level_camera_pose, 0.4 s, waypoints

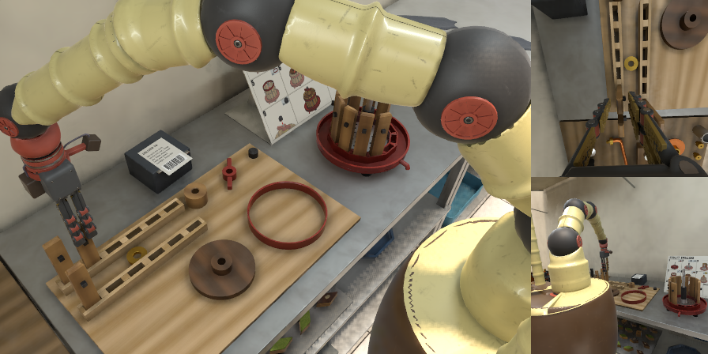R -353 726 559, 1 100 0, 72 -1 -70, 36. Base. Camera 884, 1 72 69, 100 -1 0
R412682390501600500572499430036 B500500500

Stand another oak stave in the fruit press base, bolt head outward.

R412683390500600500572500430008
